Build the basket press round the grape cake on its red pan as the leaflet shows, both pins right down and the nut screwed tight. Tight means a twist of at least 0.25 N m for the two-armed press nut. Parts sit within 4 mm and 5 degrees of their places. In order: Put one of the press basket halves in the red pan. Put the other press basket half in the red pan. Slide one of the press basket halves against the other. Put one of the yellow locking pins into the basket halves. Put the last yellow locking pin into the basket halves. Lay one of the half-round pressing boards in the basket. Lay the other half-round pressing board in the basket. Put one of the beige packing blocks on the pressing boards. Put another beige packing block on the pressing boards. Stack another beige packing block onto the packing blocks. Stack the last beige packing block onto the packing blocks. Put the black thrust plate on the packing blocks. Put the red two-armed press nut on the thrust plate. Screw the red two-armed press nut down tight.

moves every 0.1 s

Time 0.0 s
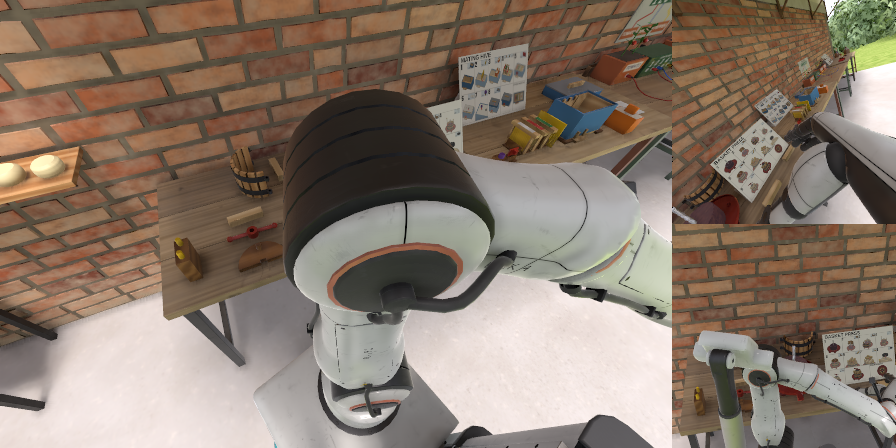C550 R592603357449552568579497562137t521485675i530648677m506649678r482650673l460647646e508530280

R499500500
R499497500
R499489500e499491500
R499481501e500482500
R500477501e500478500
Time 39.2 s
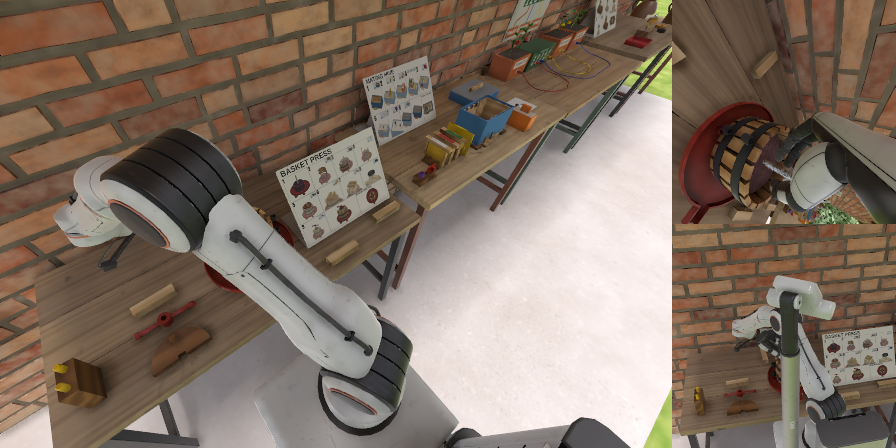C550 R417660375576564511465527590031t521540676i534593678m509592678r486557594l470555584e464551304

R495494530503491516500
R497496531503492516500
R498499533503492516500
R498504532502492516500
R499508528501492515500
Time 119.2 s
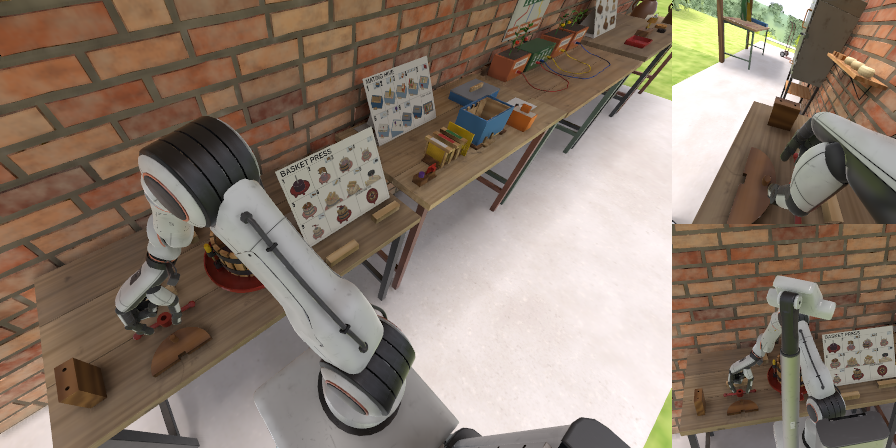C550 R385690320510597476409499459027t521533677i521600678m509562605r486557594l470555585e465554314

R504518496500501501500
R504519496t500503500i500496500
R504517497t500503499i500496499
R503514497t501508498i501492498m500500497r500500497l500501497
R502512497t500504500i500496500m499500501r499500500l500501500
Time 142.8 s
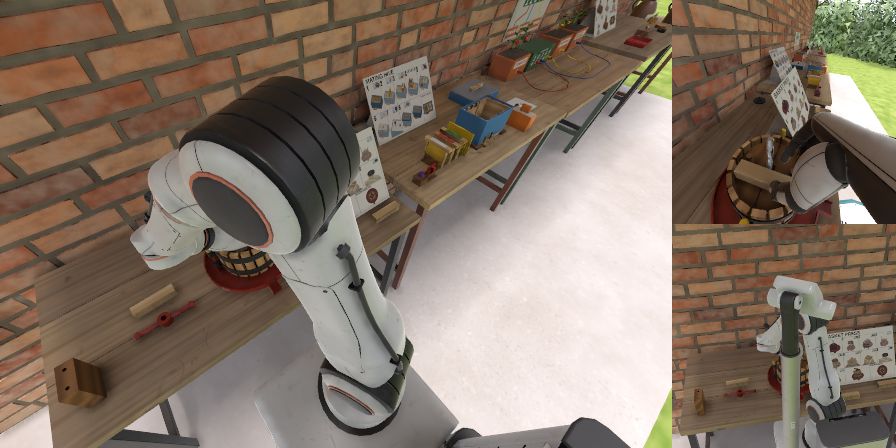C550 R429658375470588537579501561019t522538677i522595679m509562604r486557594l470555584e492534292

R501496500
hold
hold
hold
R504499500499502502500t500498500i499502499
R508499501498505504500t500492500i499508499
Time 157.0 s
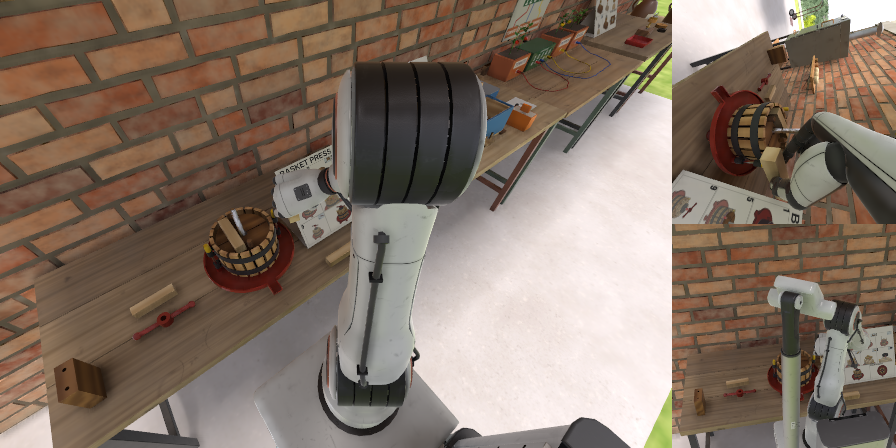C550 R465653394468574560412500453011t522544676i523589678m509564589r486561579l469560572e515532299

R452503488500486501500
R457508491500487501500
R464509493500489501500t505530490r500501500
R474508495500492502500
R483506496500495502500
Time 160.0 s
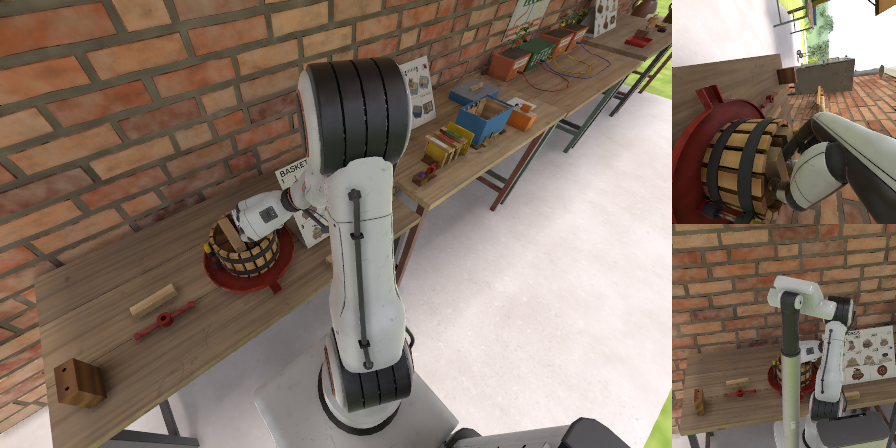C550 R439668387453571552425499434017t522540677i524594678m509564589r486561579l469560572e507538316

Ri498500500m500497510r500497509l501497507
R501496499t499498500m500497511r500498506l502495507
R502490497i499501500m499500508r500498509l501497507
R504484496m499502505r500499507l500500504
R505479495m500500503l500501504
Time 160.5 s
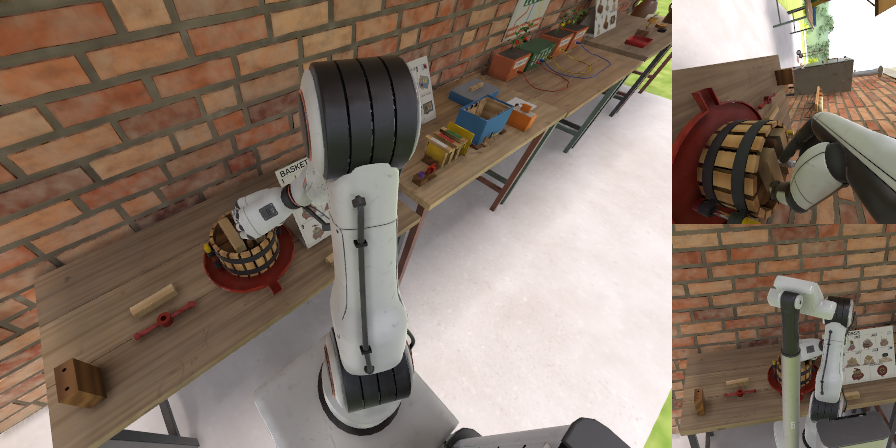C550 R441663386453571552425499434019t522538677i522595678m509562603r486558592l469556582e508537313

R504480495m500500503
R503484496r500500501
R502491498l501499501
R502496499
hold
hold
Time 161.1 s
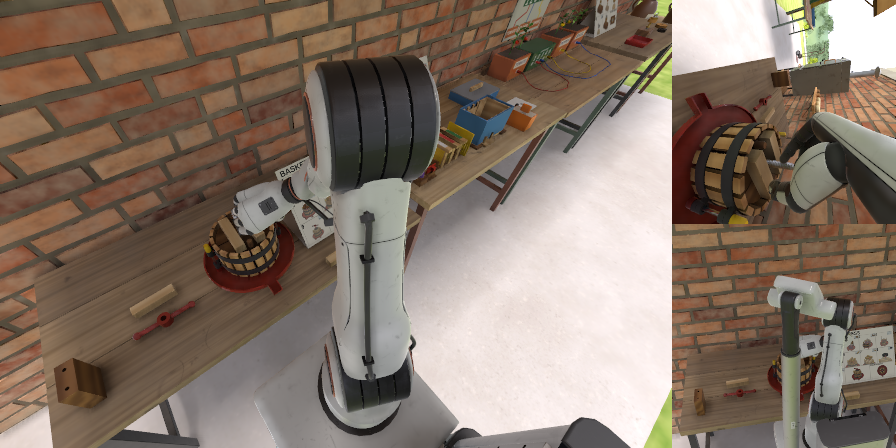C550 R442658385453571552425499434019t522538677i522595678m509561605r486557593l470555584e509534306

hold
R498496500502497499500t500494500i500505500
R496491500504494498500t500489500i500510500
R495486500505491498500
R493483499507488497500i499506500
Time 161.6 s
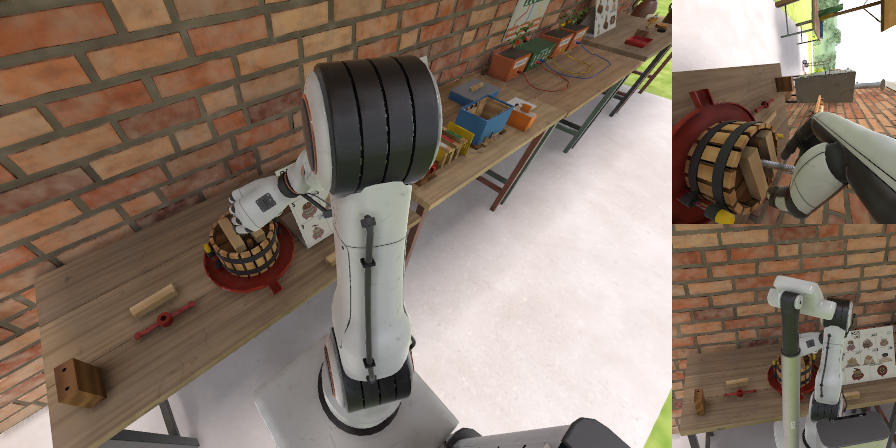C550 R440653385450569551433506426033t521528677i522604678m509561605r486557593l470555584e509534305

R492481499508485496500
R491482498508484495500
R491483498508485495500
R490484498509485495500
R490486497509484495500
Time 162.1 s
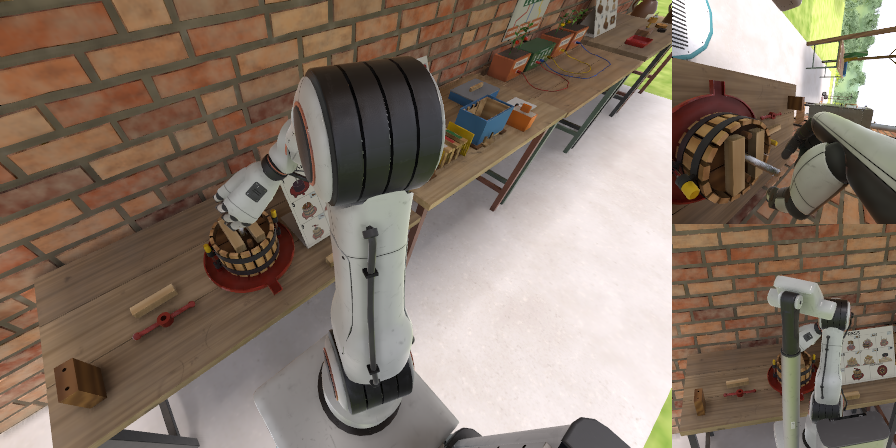C550 R434644384441566547458525413035t521528677i521605678m509561605r486557593l470555584e508533301

R490489495508484495500
R489492494508484495500
R489495494508484495500
R488498493507484495500
R488501491507484495500
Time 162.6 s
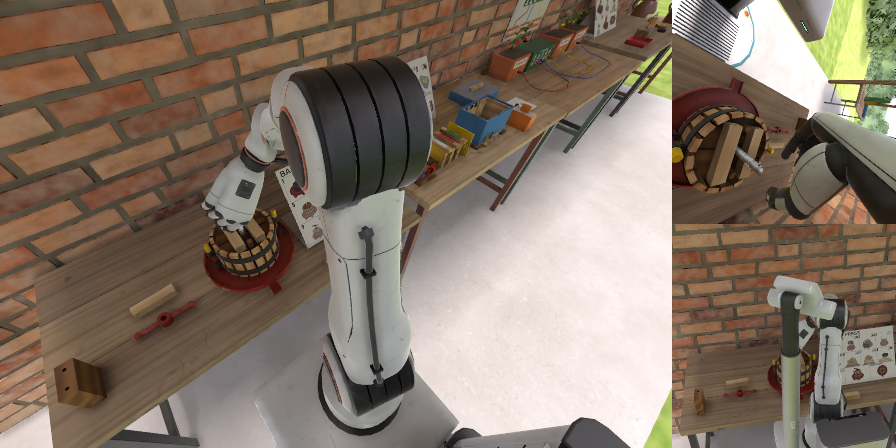C550 R427641380435566538489541410035t521528677i521605678m509561605r486557593l470555584e506533301

R488503491507484496500
R488505490507483496500
R488507490507483496500
R488508489507483496500
R489508489506484497500
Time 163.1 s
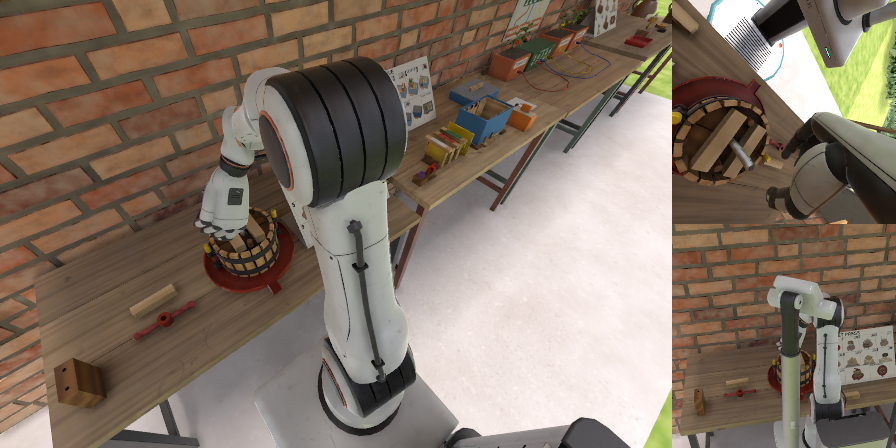C550 R420645373429566525521553418035t521528677i521605678m509561605r486557593l470555584e502534303

R489508489506484497500
R489509489507483497500
R489509490507483497500
R489509490506483497500
R489509490506483498500
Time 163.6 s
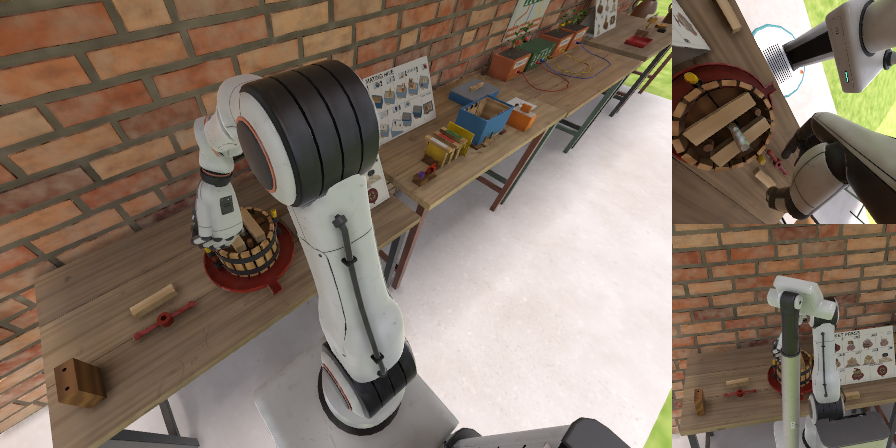C550 R414651367428568510548560436035t521528677i521605678m509561605r486557593l470555584e497536305

R489509489506483498500
R489507490507483498500
R489508490507483498500
R489508490506483498500
R489507490506483498500
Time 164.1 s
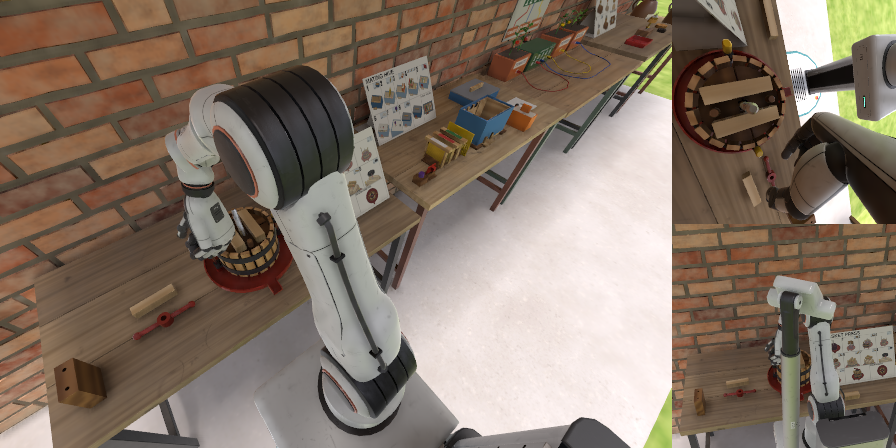C550 R407656361429571494567564464035t521528677i521605678m509561605r486557593l470555584e491537306

R489507490506483498500
R489507490506483499500
R489506491506483499500
R490506491505483498500
R489507490505483498500
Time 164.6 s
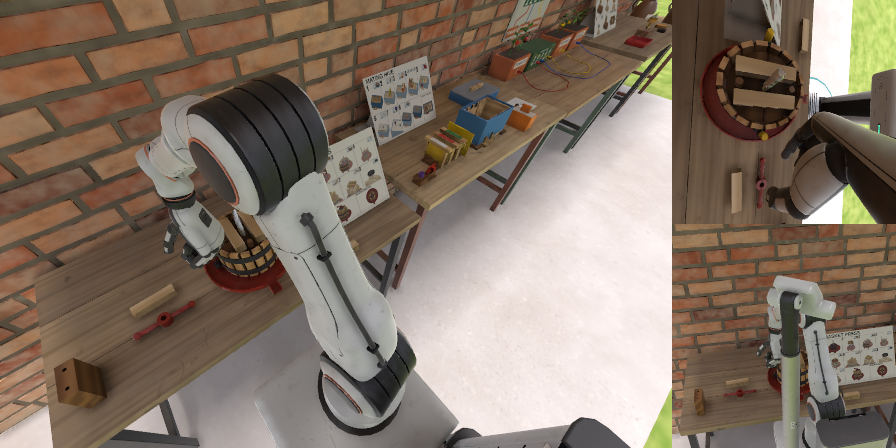C550 R401660355436574479577564495035t521528677i521605678m509561605r486557593l470555584e486539306

R488506491505483499500
R489506491506482499500
R489506491506482498500
R489505492505484498500
R494503495503491499500
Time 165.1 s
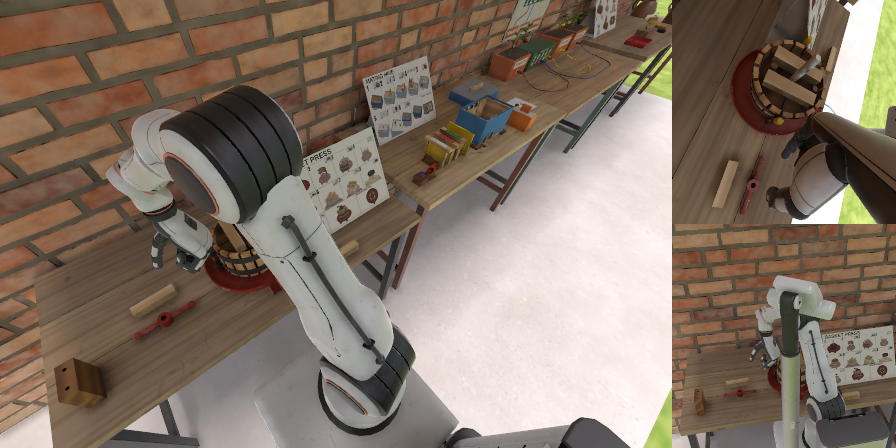C550 R395664350448579468575561525035t521528677i521605678m509561605r486557593l470555584e480541305

R499501498
hold
hold
hold
hold
R503498500
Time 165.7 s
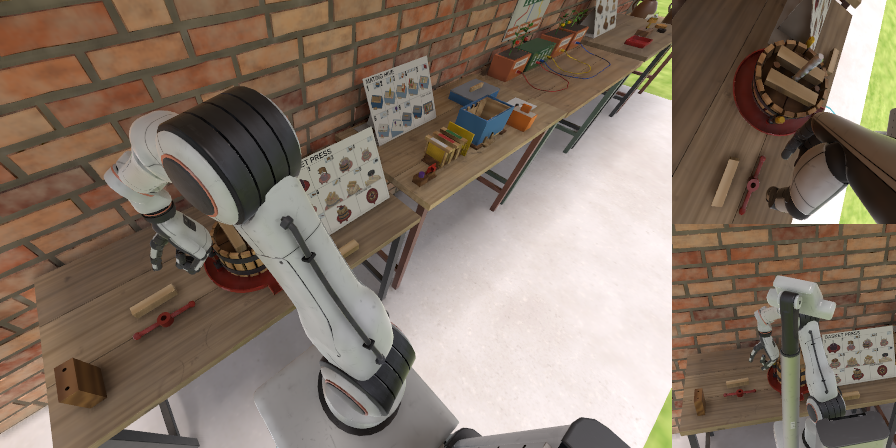C550 R395664349448579468575561526035t521528677i521605678m509561605r486557593l470555584e479542305

hold
hold
hold
R496503497502492499500
R490506494504485498500
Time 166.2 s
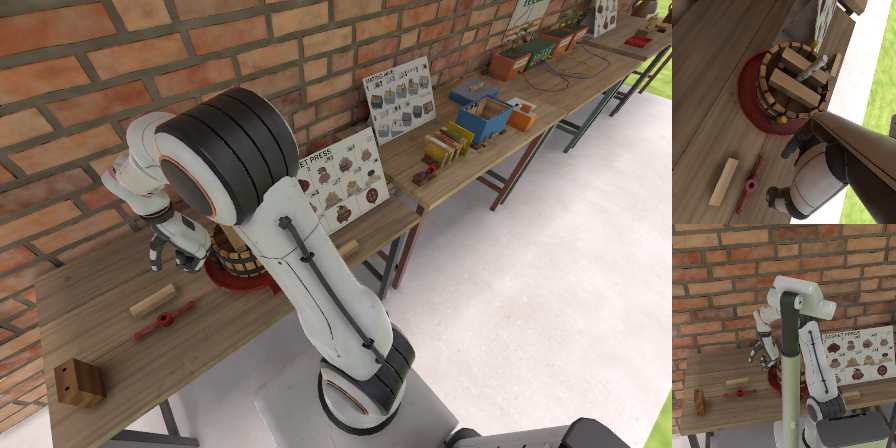C550 R394665349451580465573559533035t521528677i521605678m509561605r486557593l470555584e479542305

R487507493505482498500
R489507494505482498500
R489507495506483498500
R489507495506483497500
R489507495506483497500
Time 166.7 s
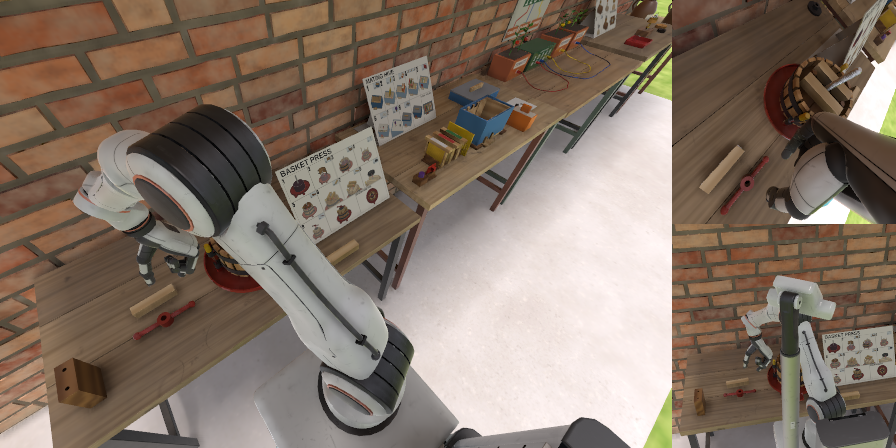C550 R388670345469586460560551562035t521528677i521605678m509561605r486557593l470555584e472545304

R488508496506483497500
R489508496505483497500
R489508497505483497500
R489508497506483497500
R489508496506483497500
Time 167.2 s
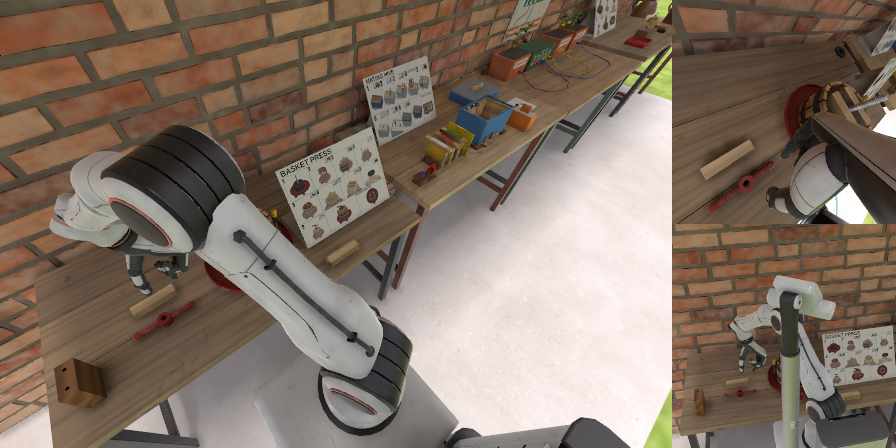C550 R382675344489592462538540583035t521528677i521605678m509561605r486557593l470555584e464550303

R488507496506484496500
R488507497507484496500
R488508497507483496500
R488508496507483496500
R488507497507484496500
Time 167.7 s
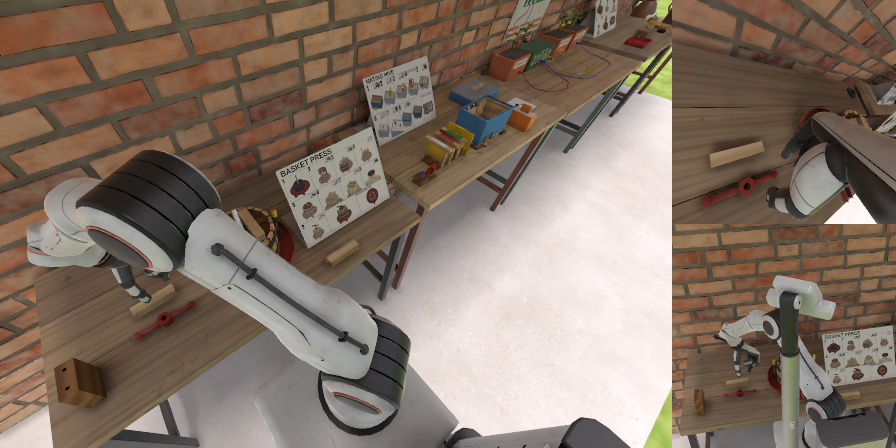C550 R376680343508596472512527596035t521528677i521605678m509561605r486557593l470555584e457555300

R487507497507484496500
R487508497507484496500
R487508496507484496500
R487508496507483495500
R487507496507483495500
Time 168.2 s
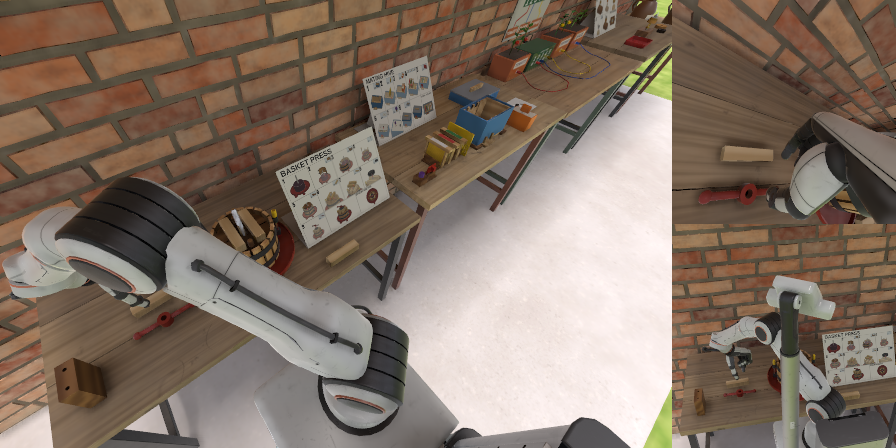C550 R369685342524597490483514598035t521528677i521605678m509561605r486557593l470555584e450561297

R486507496507484495500
R486507496507484496500
R486508497507484496500
R487508497508484496500
R486508496508484496500
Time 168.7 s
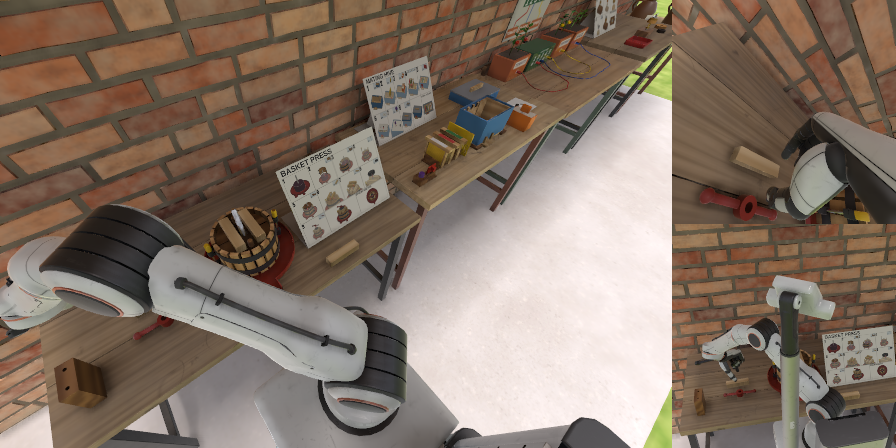C550 R362690341533594512455504589035t521528677i521605678m509561605r486557593l470555584e445567293

R485507495507484496500
R487507496506485496500
R490506497506487496500
R492504498505491498500
R495502499503494499500
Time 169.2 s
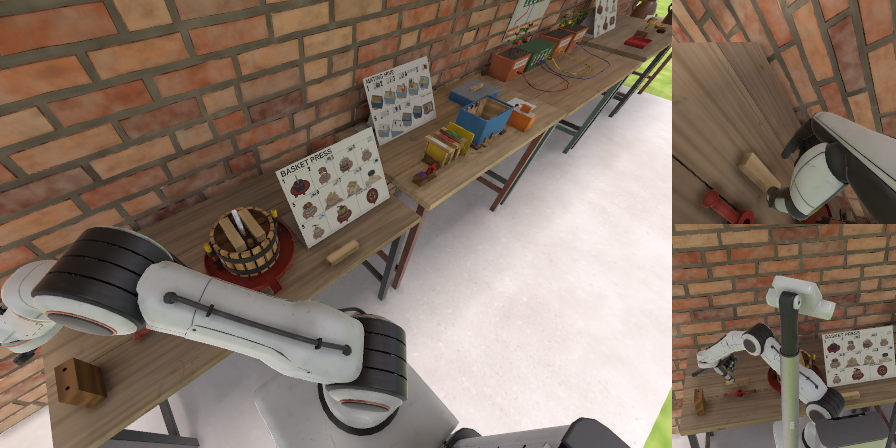C550 R355693341535589530436500577035t521528677i521605678m509561605r486557593l470555584e441572290

R499501499
R501499499500499500500
hold
hold
hold
R501507501
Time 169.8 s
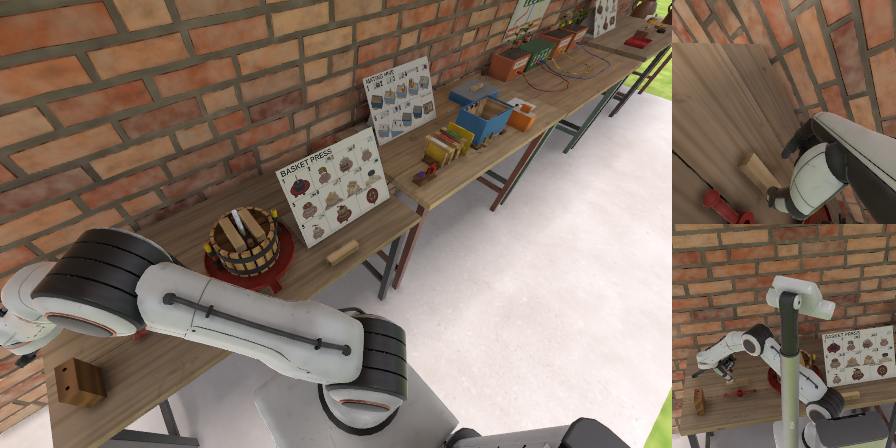C550 R355693341535589530435500576035t521528677i521605678m509561605r486557593l470555584e440572289

R501516501t500503500i500497500
R502521501t500506499i500496499
R502519500t500504500i500497500
R502516501t500503500i500497500
R502515501t501508499i501491499m500500497r500500497l500501498
